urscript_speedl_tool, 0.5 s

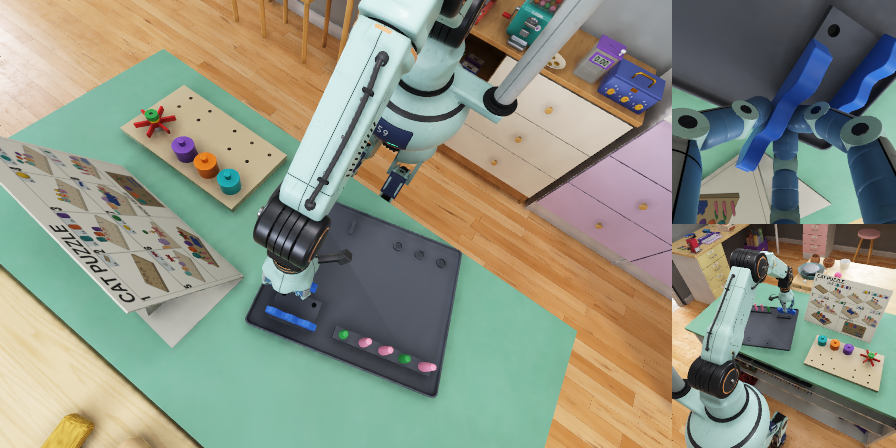R -3 597 146, 0 100 -1, -35 -1 -94, 7, tips 0 -18 146, 6 5 145, -7 5 144. Base. Camera 688, 13 90 42, 99 -14 0

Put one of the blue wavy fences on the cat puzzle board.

speedl(in_tool([-0.184, -0.132, -0.054, 0.01, -0.01, 0.09]), a=5)
rq_move(255)
set_thumb([0.000, 0.000, 0.000])
set_index([0.002, 0.000, 0.002])
set_middle([-0.002, -0.005, -0.001])
set_base([0.000, 0.000, 0.000])
